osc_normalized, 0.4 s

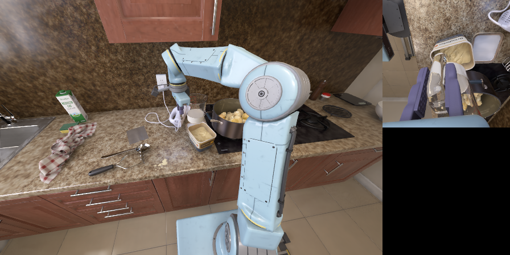R 507 151 1195, 1 0 -100, 97 25 1, 22. Base. Head -9 41. Camera 23 172 1504, 74 -11 -66, -15 -99 0

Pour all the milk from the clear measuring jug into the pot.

[0.000, 0.000, 0.000, 0.000, 0.000, 0.000, 1.00, 0.000, -0.393, 0.000, 0.000, 0.000]
